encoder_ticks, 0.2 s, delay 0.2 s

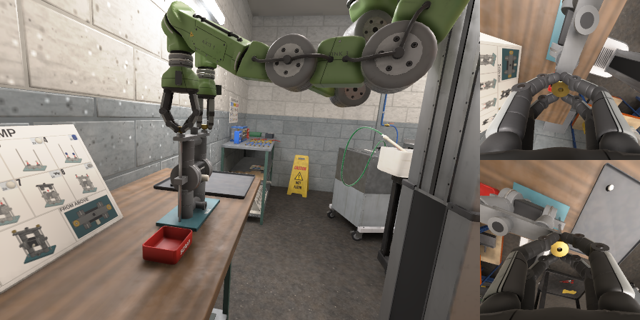R joints -5 11 88 9 128 137 -158, 575 -152 278, -1 0 -100, 36 -93 0, 1, tips 19 -8 145, 18 9 145, -18 7 145, -18 -9 145. L joints -18 22 55 39 109 161 141, 582 39 277, -1 0 -100, -97 -26 1, 0, tips 19 7 145, 18 -6 145, -18 -9 145, -18 10 145. Torso joints 844. Base. Camera 334 649 318, 14 -97 -18, -99 -15 6
1986,2169,3044,2153,3501,3611,250,1,19,-8,145,18,9,145,-18,7,145,-18,-9,145,1848,2302,2678,2495,3288,3877,3656,0,19,7,145,18,-6,145,-18,-9,145,-18,10,145,844,0,0,2048

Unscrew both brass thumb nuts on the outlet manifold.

1986,2166,3016,2204,3473,3650,179,0,19,-4,143,18,2,142,-18,1,142,-18,-3,142,1848,2300,2677,2505,3285,3879,3885,0,18,1,143,18,3,140,-18,1,141,-18,1,141,843,0,0,2048
